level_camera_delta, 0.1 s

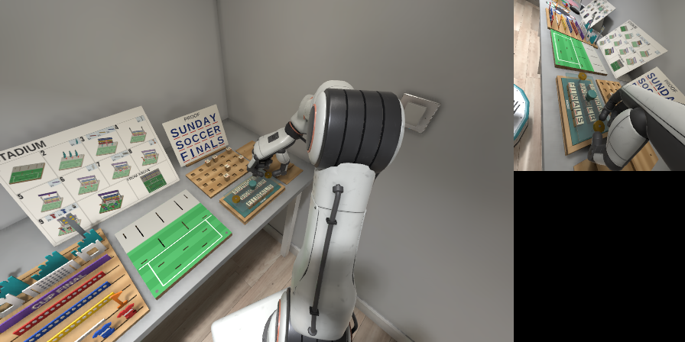R 41 596 583, 0 100 0, -100 0 -4, 15, tips 24 41 154, 25 92 156, 9 62 105, -14 57 94, -30 56 84. Camera 637, 0 70 72, 100 0 0

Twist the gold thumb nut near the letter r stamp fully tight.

R500500499500500500497t501503500i500498500m500500500r500500500l500500500
